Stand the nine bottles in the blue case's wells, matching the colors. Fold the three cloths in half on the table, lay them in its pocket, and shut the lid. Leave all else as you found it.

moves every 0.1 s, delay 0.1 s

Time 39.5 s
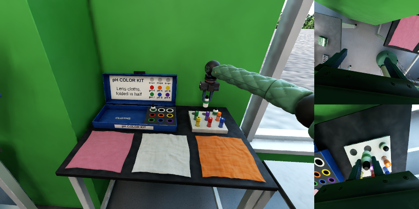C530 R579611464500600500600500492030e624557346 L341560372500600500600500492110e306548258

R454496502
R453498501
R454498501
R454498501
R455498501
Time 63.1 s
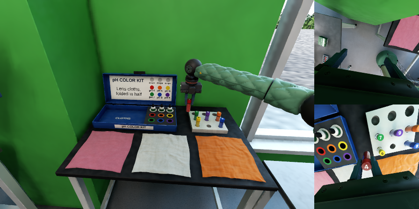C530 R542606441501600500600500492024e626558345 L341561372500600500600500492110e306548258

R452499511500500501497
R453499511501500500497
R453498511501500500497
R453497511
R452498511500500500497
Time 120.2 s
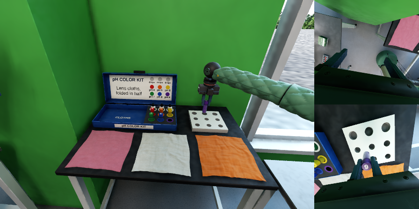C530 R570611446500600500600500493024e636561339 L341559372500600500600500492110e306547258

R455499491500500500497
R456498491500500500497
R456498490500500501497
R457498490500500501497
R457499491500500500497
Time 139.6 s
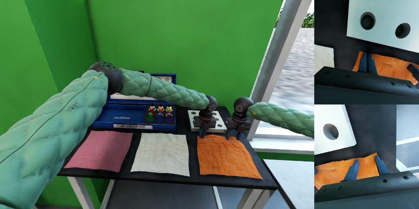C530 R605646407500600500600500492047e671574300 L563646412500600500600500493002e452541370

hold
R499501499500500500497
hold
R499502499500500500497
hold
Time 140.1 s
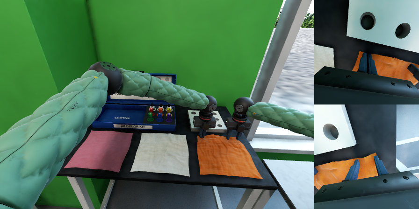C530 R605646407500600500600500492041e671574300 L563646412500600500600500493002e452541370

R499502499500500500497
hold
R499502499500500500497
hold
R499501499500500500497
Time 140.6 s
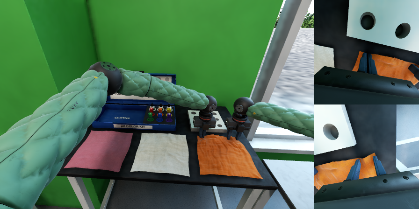C530 R605646407500600501600500492037e671574300 L563646412500600500600500493002e452541370

hold
R499502499500500500497
hold
R499502499500500500497
hold
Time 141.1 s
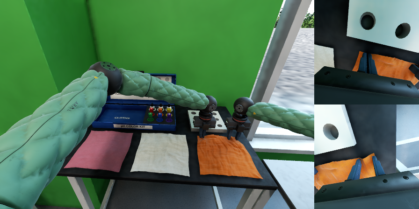C530 R605646407500600501600500493032e671574300 L563646412500600500600500493002e452541370

R499501499500500500497
hold
R499502499500500500497
hold
R499502499500500500497
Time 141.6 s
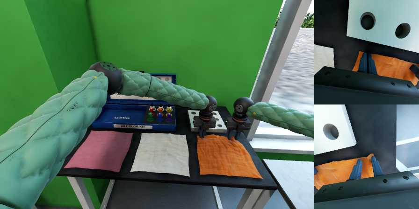C530 R605646407500600501600500493028e671574300 L563646412500600500600500493002e452541370

hold
R499502499500500500497
hold
R499501499500500500497
hold
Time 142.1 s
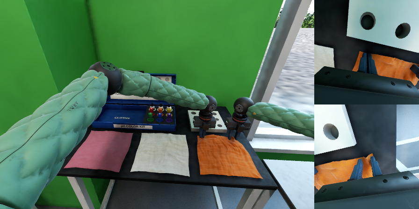C530 R605646407500600501600500493022e671574300 L563646412500600500600500493002e452541370

R499502499500500500497
hold
R499502499500500500497
hold
R499502499500500500497
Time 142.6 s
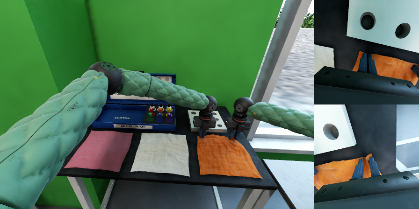C530 R605646407500600501600500493018e671574300 L563646412500600500600500493002e452541370

hold
R499501499500500500497
hold
R499502499500500500497
hold
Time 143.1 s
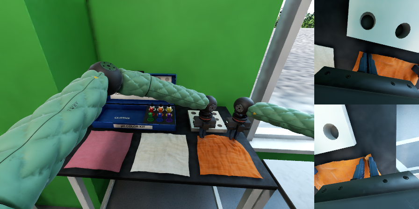C530 R605646407500600501600500493012e671574300 L563646412500600500600500493002e452541370

R499502499500501500497
hold
R499501499500500500497
hold
R499502499500500500497
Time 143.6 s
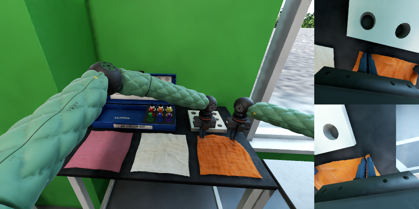C530 R605646407500600501600500492005e671574300 L563646412500600500600500493002e452541370

R498502499
R497502499
R496502499
R495502499
R495502499500500500507
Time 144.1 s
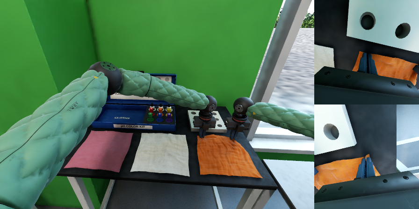C530 R605646407500600501600500492002e670574300 L563646412500600500600500493002e452541370

R495502499
R494502499
R494501499
R494501499
R494502499
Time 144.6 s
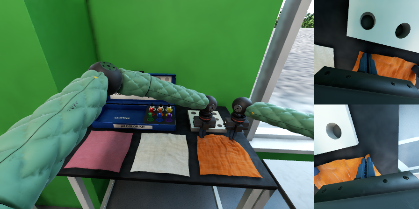C530 R603646408501600501600499492003e670574301 L563646412500600500600500493002e452541370

R495502499
R495502499
R495501499
hold
R497502499
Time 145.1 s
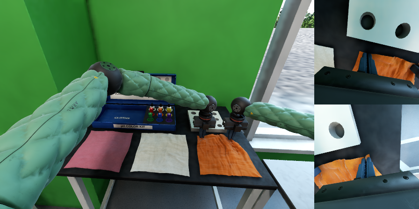C530 R602646408501600501600499492003e669574302 L563646412500600500600500493002e452541370

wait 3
R497496498501500500504 L498496498502500500500
R497491497503500500500 L498490497503500500500
R499486495504500500500 L498486495504500500500
R500483493504500500500 L498484493504500500500
R499483491504500500500 L499482492505500500500
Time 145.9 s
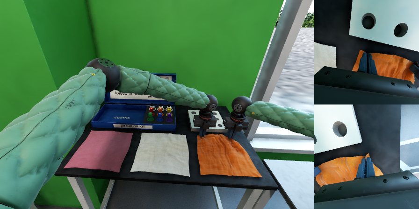C530 R602642406501600505600500492003e672572297 L562642410500600504600500493002e450536368

R499484491505500500500 L499482491505500500500
R499484490505500500500 L498483489505500500500e504487497
R499482488505500499500 L498483488505500500500
R499481486506500499500 L498482486506500500500
R499482485506500500500 L498482484506500499500
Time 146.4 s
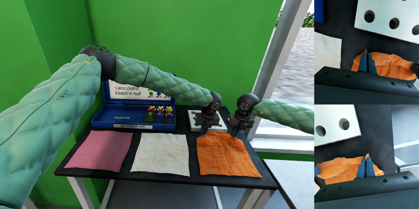C530 R602633401501599514600500492003e676570290 L562633405500599514600501493002e449524367

R499483483506500500500 L497482481506500499500
R499484480506500499500 L497484479506500500500e503484495
R499485478506500499500 L497485478506501500500e505483494
R499485477507500500500 L498486476507500499500
R499487476507499500500 L497488475507500499500
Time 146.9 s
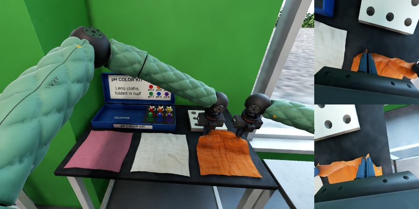C530 R602625391502597526600500492003e682567279 L561625395502597526600500492002e448511363

R499489475507500499500 L497489474506500500500
R499492474507500499500 L497492473506500500500e510487494
R499494473507500500500 L497494472507500500500
R499497471507500500500 L497496471507500499500
R499499472507500500500 L497499471507500499500
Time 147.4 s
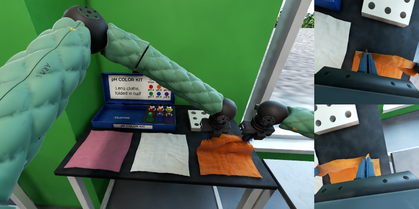C530 R602621377503592539600500492003e688566264 L560621381503592538600500492002e451502359

R499501473506500499500 L496501472507500500500e517493495
R499503474506500499500 L496503473507500500500e519494495
R499506475507500500500 L496506474507500500500e520498496
R500508477507500500500 L497508475507500500500e520503498
R500509479507500499500 L497509478507500499500e520504498
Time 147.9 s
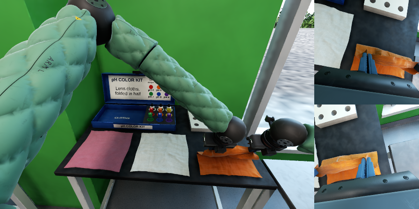C530 R601623364503586551600501493003e691565249 L558623367504586550600500492002e459497356

R500510480506500499500 L497510480506500499500
R500505488 L497505488
L497502495501499501500
hold
R500499501501501499500
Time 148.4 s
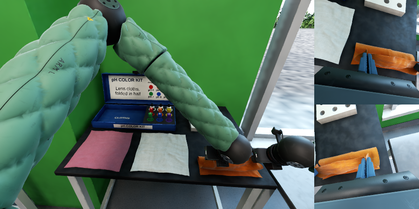C530 R601627357503583556600501493003e692565244 L558626360504582556600500492002e464498356

R501498500 L498498500500500500500
hold
hold
hold
hold
